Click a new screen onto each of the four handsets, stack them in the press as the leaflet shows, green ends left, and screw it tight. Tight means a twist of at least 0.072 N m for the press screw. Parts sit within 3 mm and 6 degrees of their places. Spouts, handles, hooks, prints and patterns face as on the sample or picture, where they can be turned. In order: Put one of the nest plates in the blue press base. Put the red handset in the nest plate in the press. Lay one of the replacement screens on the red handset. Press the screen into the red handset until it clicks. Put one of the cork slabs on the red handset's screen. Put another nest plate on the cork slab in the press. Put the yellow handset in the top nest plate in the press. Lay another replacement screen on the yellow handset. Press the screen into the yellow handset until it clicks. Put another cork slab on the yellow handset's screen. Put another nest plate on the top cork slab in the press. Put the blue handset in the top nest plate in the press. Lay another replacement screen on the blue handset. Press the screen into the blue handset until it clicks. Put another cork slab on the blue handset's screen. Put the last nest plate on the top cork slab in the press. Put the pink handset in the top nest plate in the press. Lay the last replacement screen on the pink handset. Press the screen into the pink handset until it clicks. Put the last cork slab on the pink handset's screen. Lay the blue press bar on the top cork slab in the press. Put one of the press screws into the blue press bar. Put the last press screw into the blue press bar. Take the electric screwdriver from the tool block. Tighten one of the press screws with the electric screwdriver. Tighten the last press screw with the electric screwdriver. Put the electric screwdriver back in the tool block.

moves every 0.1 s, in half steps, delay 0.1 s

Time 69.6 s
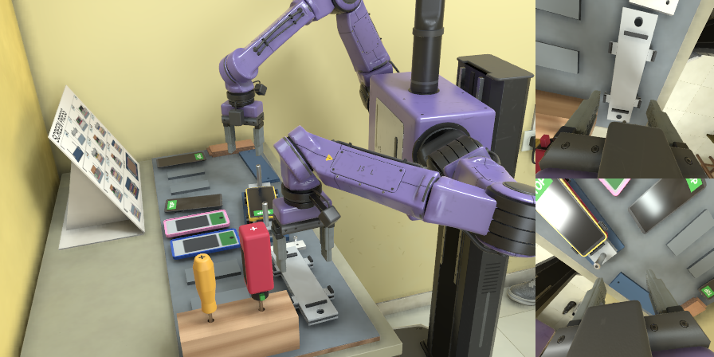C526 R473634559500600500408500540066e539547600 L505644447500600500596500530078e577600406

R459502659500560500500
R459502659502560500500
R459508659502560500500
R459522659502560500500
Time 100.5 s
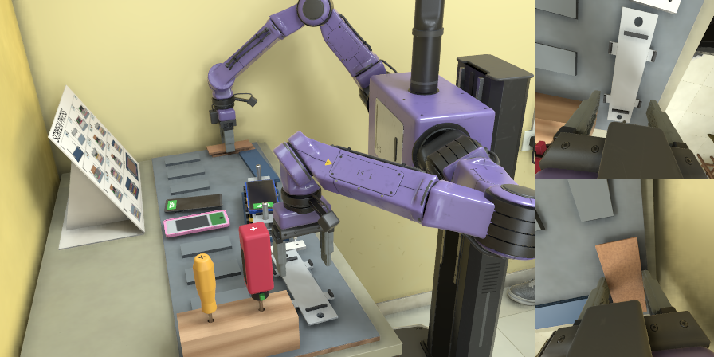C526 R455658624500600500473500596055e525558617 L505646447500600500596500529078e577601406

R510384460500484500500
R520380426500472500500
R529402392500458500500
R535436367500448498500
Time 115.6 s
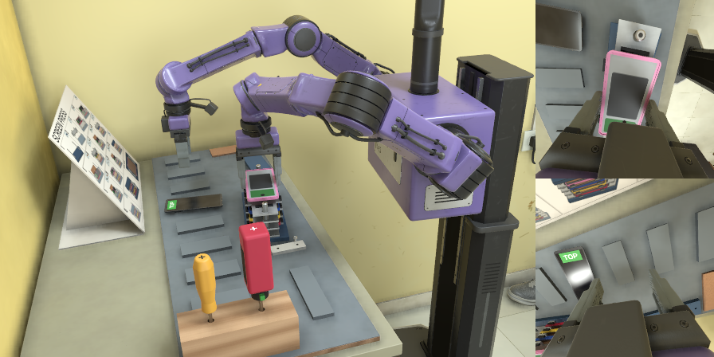C526 R432642567500600500489500599076e512569585 L484641522500600500600500509071e529571453

L500518498
hold
L500506500
hold
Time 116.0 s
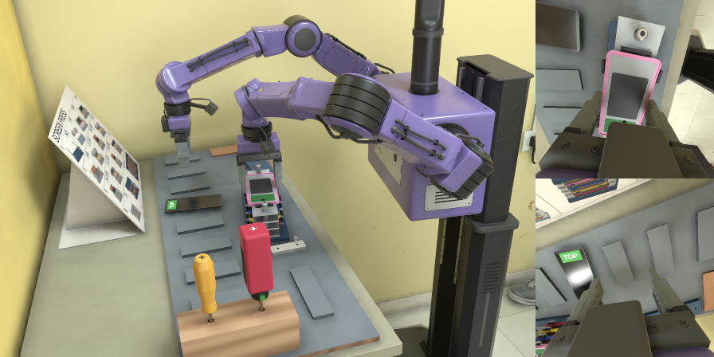C526 R433642567500600500489500599076e512569585 L484644522500600500600500509071e529571453

hold
L500502500500500500510
L500502500500500500507
hold
hold
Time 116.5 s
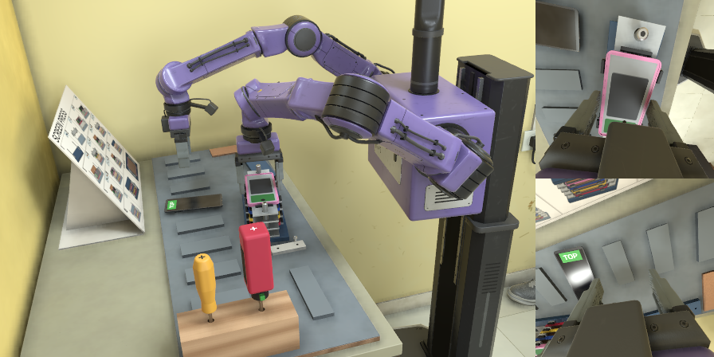C526 R432642567500600500489500599076e512569585 L484644522500600500600500509078e528572453

R502500498 L502494500
R503500493 L502484500
R503502483 L505468491
R506506473 L510452474
R510510460 L522450448e537486451
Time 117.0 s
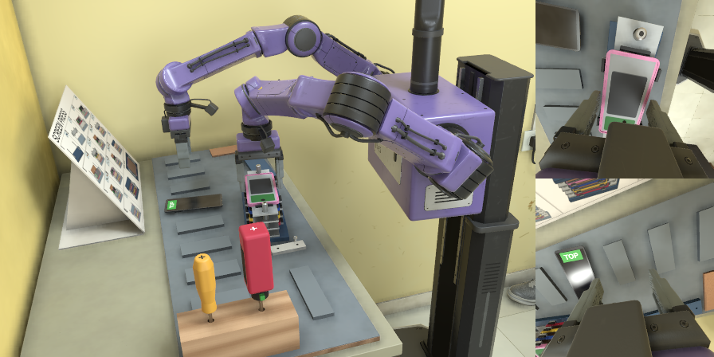C526 R433642566500600500489500599076e513569585 L484642521500600500600500509078e529571452

R513514445 L535462417e550494423
R516516435 L546478395e561504403
R516520426 L553490380e574514395
R516522424 L555498376e582524393
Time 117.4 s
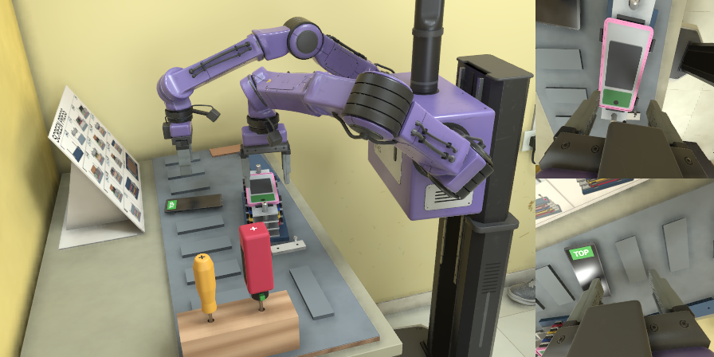C526 R435644558500600500489500599076e513570581 L489635510499600500600501509078e537569442

R516522426 L556504373e587536397
R516520435e496514478 L555514376e587548401
R513518445e492512491 L553530380e586562407
R509512458e492510501 L546540397e575566423
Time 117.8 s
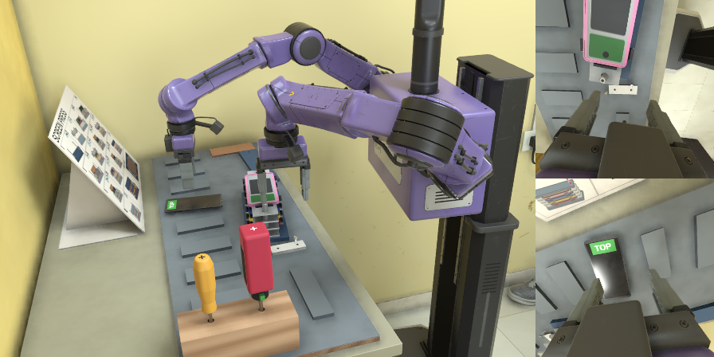C526 R438648546500600500489500599076e513572575 L498635489499600501600501509078e552574424

R505508471e492508503 L536540423
R503504483e494506503 L523532452
L512518476
hold
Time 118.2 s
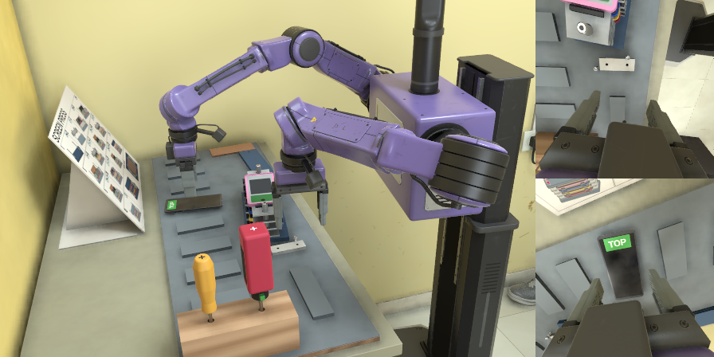C526 R439650540500600500489500599076e512573575 L505641475499600501600500509078e563584413

R500500500
hold
hold
R500520500
R500538500
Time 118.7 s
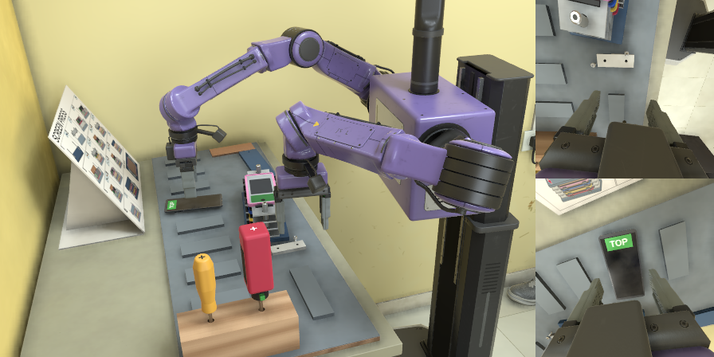C526 R439650539500600500489500599076e512574575 L506642474500600500600500509078e563585413

R502550502
R502548502500498500500
R502536500
R500524500
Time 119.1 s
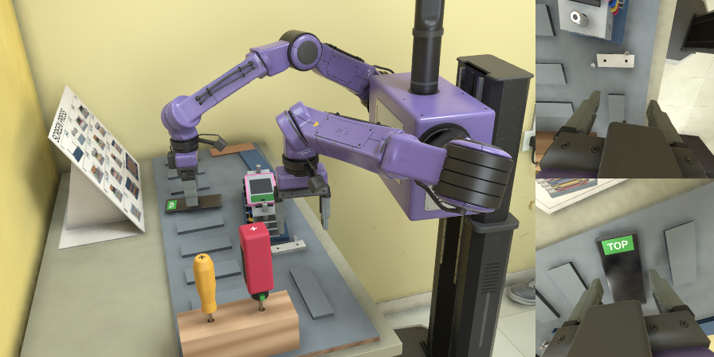C526 R439657539500600500489500599076e511576575 L506642474500600500600500509078e563585413

R500514500
hold
hold
hold
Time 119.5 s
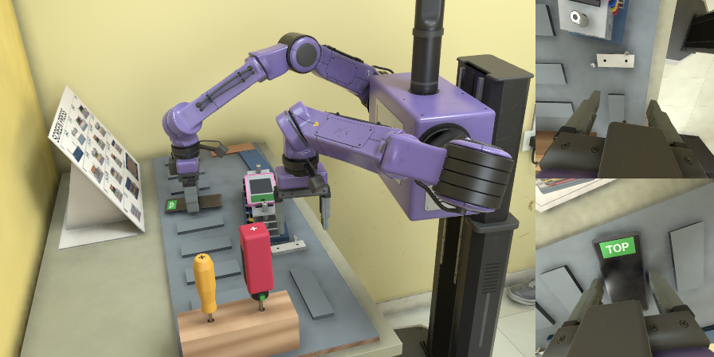C526 R439660539500600500489500599076e510577574 L506642474500600500600500509078e563585413

hold
R500500500500500500486
hold
hold
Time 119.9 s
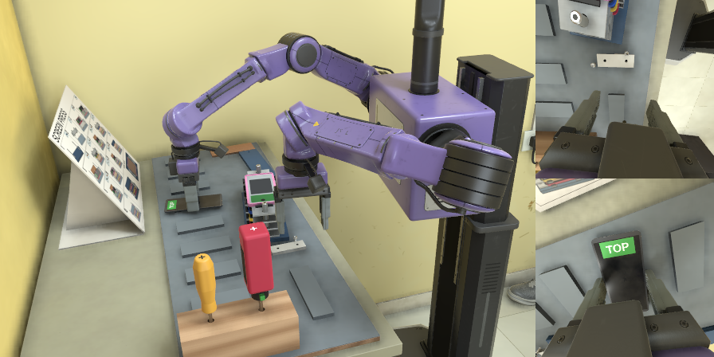C526 R439660539500600500489500599065e510577574 L506642474500600500600500509078e563585413

hold
R500494500500500500496
R500484500
R504462499500498500500
R508436497500494500500
R521412493500480500500
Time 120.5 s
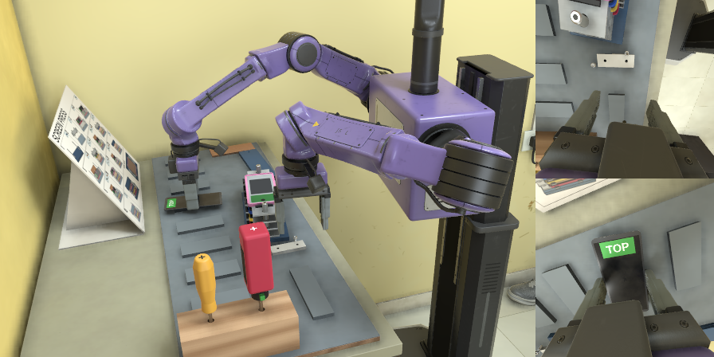C526 R439658539500600500488500599065e511576574 L506642474500600500600500509078e563585413

R540398483500460500500
R561402476500440498500
R576416469502424498500
R586438466502416498500
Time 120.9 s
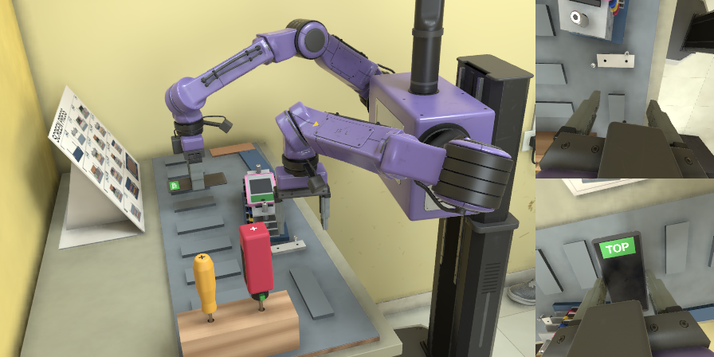C526 R445643537499600500470500595065e517568576 L506642474500600500600500509078e563585413

R589464463500410500500
R589484463500410500500
R589494463500410500500
R589498463500410498500
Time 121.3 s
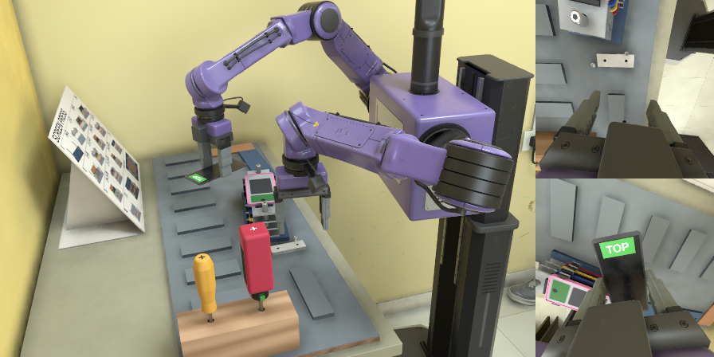C526 R459635531499600500428500569065e525559580 L506642474500600500600500509078e563585413

R589498463500410498500
R587504464500414498500
R582514466500418500500
R567522473500434500500
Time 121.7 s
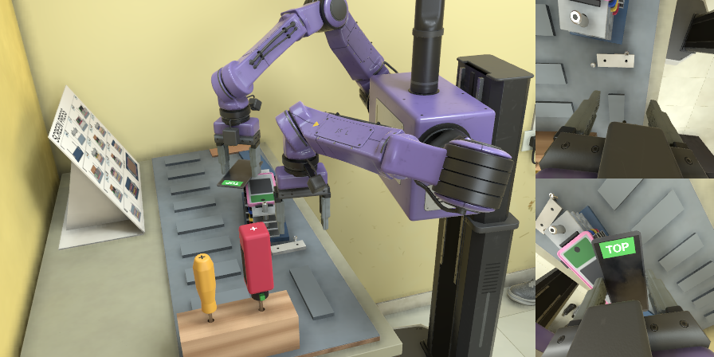C526 R474635525500600500403500524065e529554584 L506642474500600500600500509078e563585413

R546526482500454500500
R525522490500474498500
R512514496
R504506497
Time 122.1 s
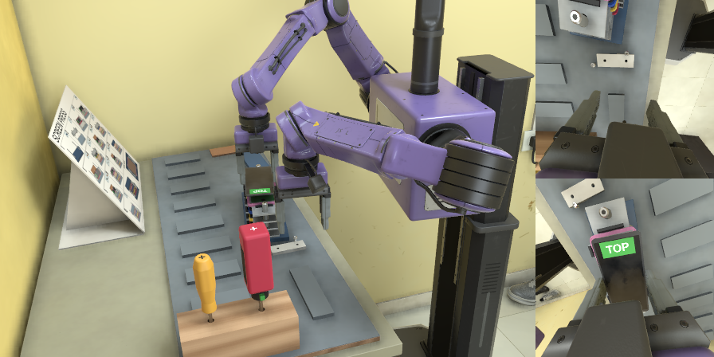C526 R483638522500600500400500493065e529554585 L506642474500600500600500509078e563585413

hold
hold
hold
R500506500500500502500
R500514502
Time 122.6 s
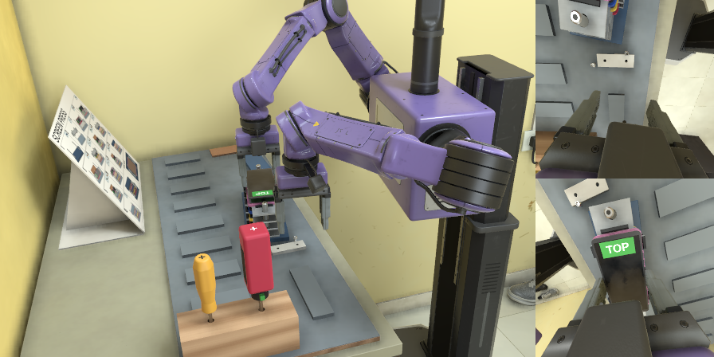C526 R484639522500600500400500491065e529554585 L506642474500600500600500509078e563585413

R500516502
R500516502
R500510500
hold
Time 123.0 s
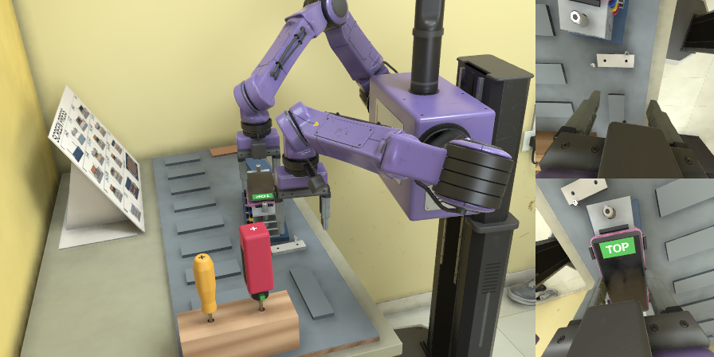C526 R484642522500600500400500491065e529554585 L506642474500600500600500509078e563585413

hold
R500502500500498500510
R500502500500498500506
hold
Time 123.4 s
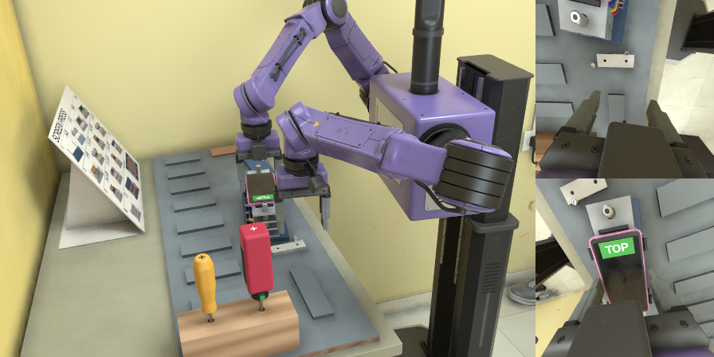C526 R484642522500600500400500490075e528554585 L506642474500600500600500509078e563585413

hold
R500498500
R500494500
R500488500
hold
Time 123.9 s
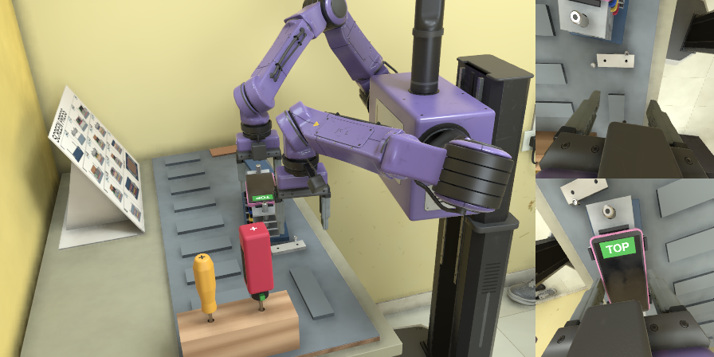C526 R484642522500600500401500490071e528554585 L506642474500600500600500509078e563585413

hold
hold
hold
R500498500500500500465
hold
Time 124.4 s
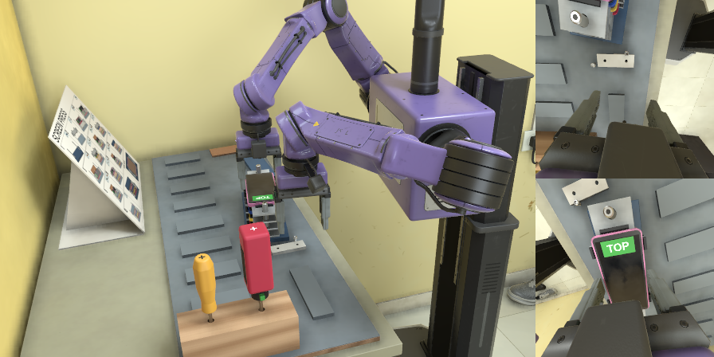C526 R484641522500600500400500490071e529554585 L506642474500600500600500509078e563585413

hold
hold
R500502502
R500506502
R500510500
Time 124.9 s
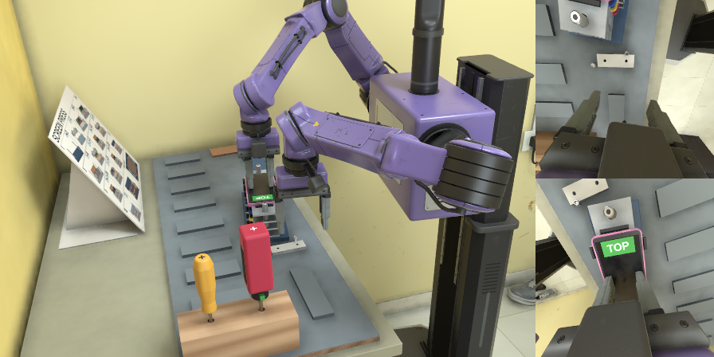C526 R484641522500600500401500490036e529554585 L506642474500600500600500509078e563585413

R500520500
R500528500
R500534500
R500538500
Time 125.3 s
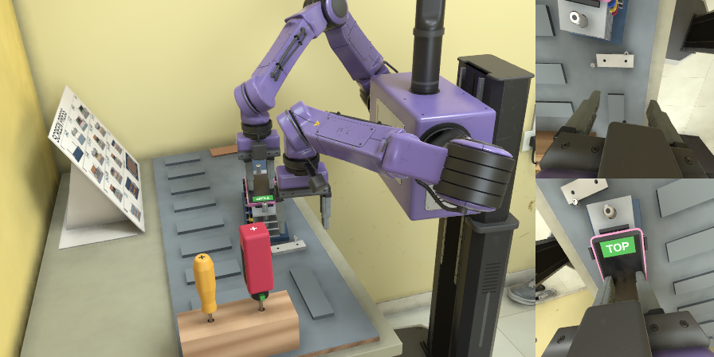C526 R484642522499600500401499490036e528554585 L506642474500600500600500509078e563585413

R500540500
R500534500
R500512500
R500488500
R500484500
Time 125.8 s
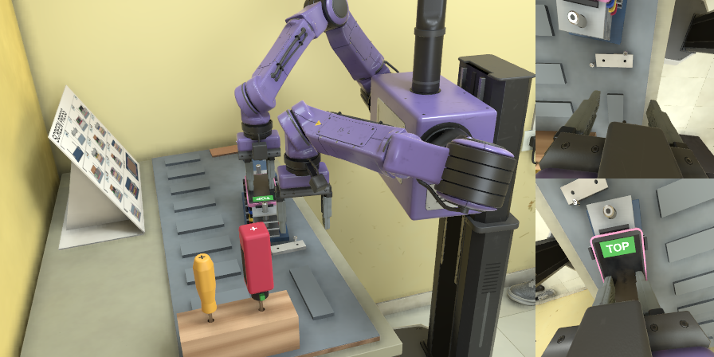C526 R484642522499600500400499490036e528555585 L506642474500600500600500509078e563585413

R500484500
hold
hold
hold
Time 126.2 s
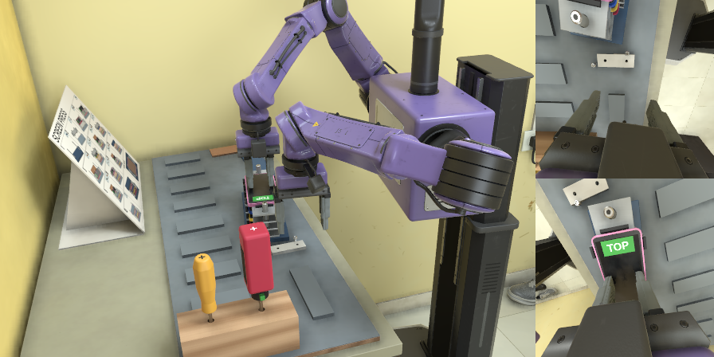C526 R484640522500600500400500490036e529554585 L506642474500600500600500509078e563586413

hold
hold
R499496506500502500530
R498492514500506500500
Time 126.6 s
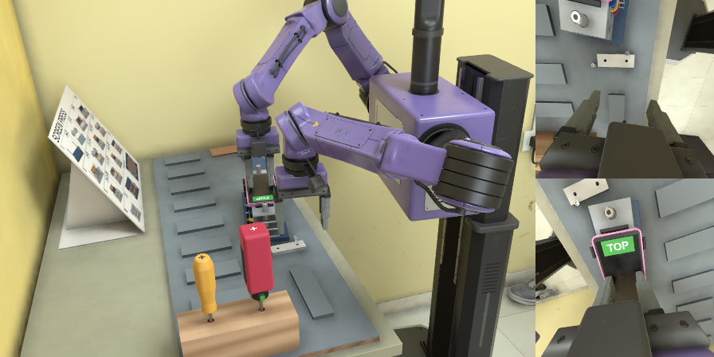C526 R484640522500600500400500490036e529554585 L506642474500600500600500509078e563585413

R490484540500516500500e505490530
R481478570500526500500
R471474606500540500500
R465476633500550500500
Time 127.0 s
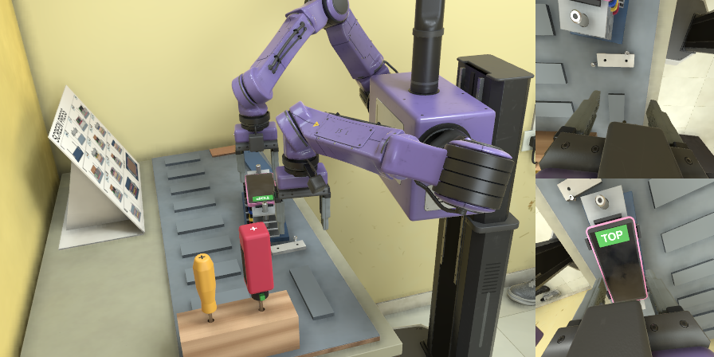C526 R482638527500600500400500498066e530552589 L506642474500600500600500509078e563585413

R461484648500558500500
R460494654500560500500
R459508657502560500500
R459518657502560500500
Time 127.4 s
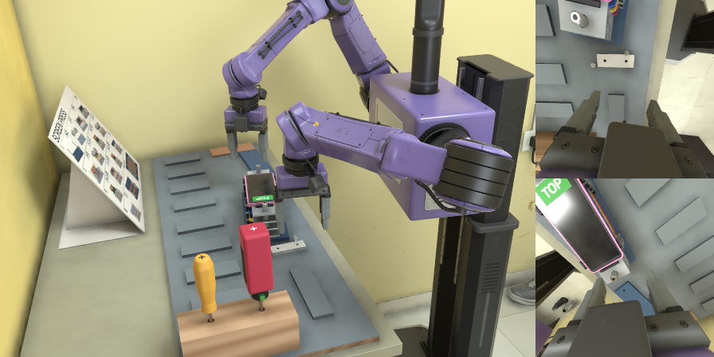C526 R476635550499600499404500528066e535549602 L506642474500600500600500509078e563585413

R459528657502562500500
R459536657500562500500
R459540657500562500500
R459542659502560500500
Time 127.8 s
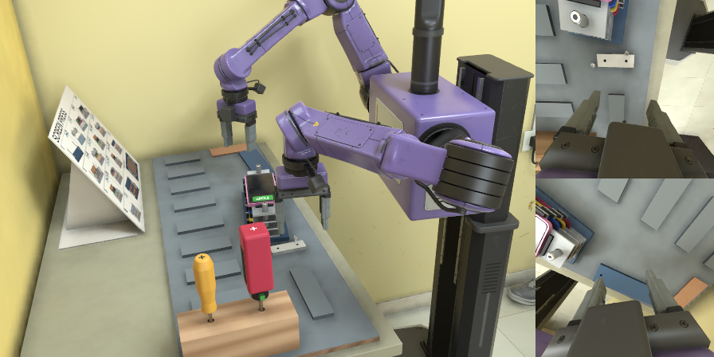C526 R468639576500600500420500559066e536549611 L506642474500600500600500509078e563585413

R459542659502560500500
R459542657502560500500e476526542
R460542652502558500500
R462538642502554500500
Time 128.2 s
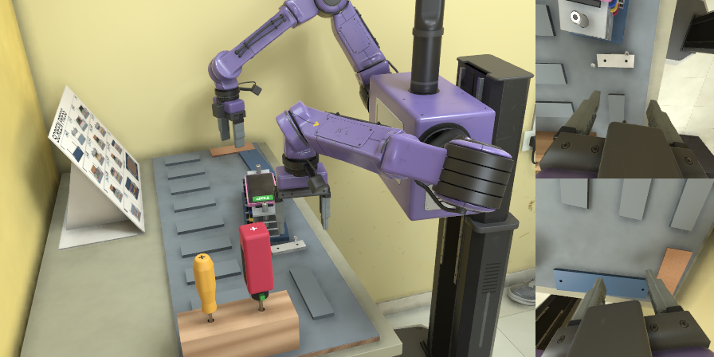C526 R461645601500600499445501583066e534552618 L506642474500600500600500509078e563585413

R470532614502544502500
R479522580502532502500
R487512547502518502500
hold
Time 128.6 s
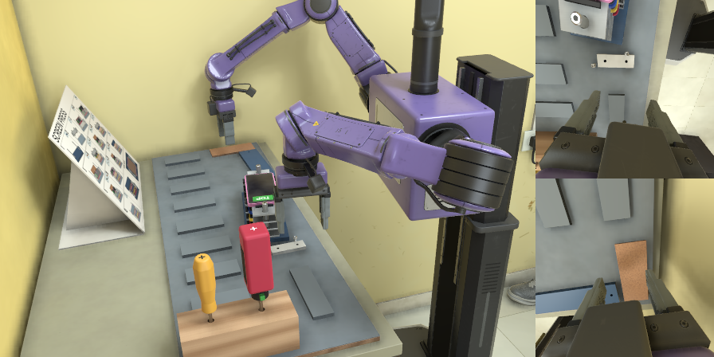C526 R455651622500600499469501595066e529557623 L506642474500600500600500509078e563585413

R497500507
hold
hold
R504518499
R508536501
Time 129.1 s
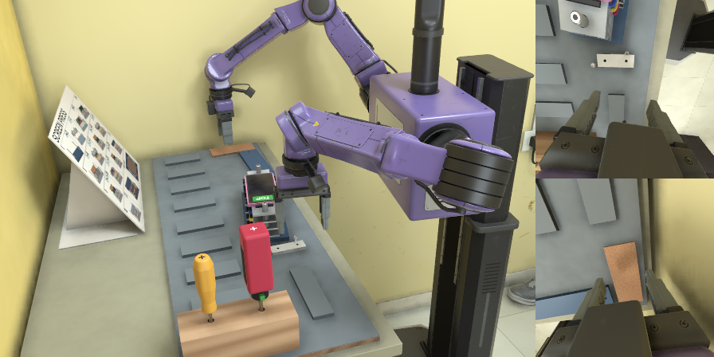C526 R454652624500600500472500596066e529557623 L506642474500600500600500509078e563585413

R511548502
R511548504
R509538503
R504526501
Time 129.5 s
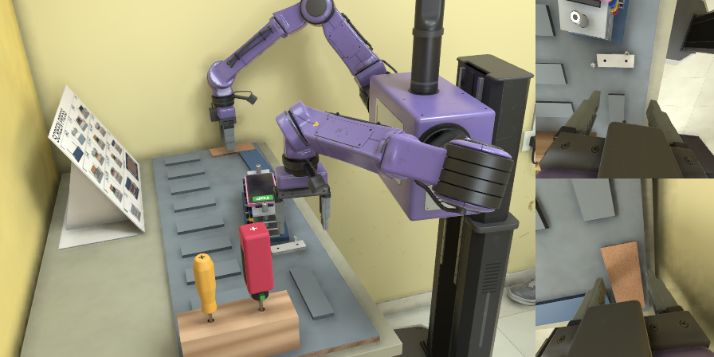C526 R456658624500600500472500596066e527559624 L506642474500600500600500509078e563585413

R502514500
hold
R500502500
hold
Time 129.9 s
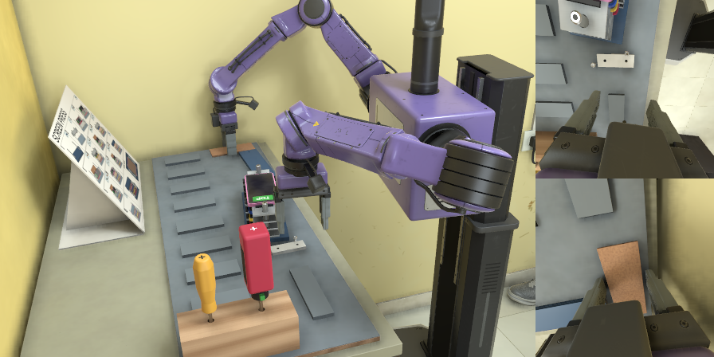C526 R456662625500600500472500596066e526560624 L506642474500600500600500509078e563585413

hold
R500500500500500500486
hold
hold
hold
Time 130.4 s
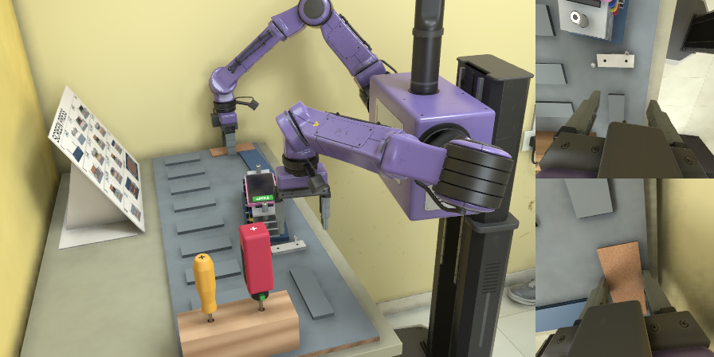C526 R456662625500600500472500596055e526560624 L506642474500600500600500509078e563585413

R500490500
R500476500500500500496
R501444494500498500500
R505408483500494500500
R511382454500484500500
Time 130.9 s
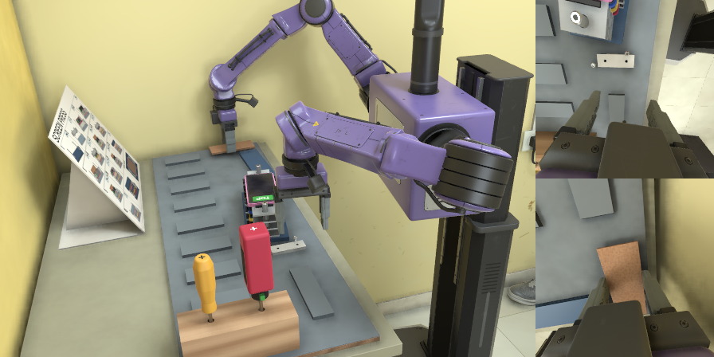C526 R456658625500600500472500596055e527559624 L506642474500600500600500509078e563585413

R521374418500470500500
R530394384500456498500
R536428362500448498500e538470472
R536460350500444498500e524480472
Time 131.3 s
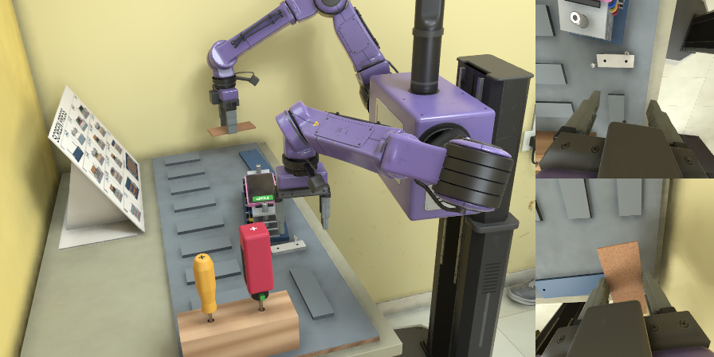C526 R459639613499600500459499591055e537551619 L506642474500600500600500509078e563585413

R537484344500442498500
R539496342498440498500
R541500341498440500500
R541502339498440500500
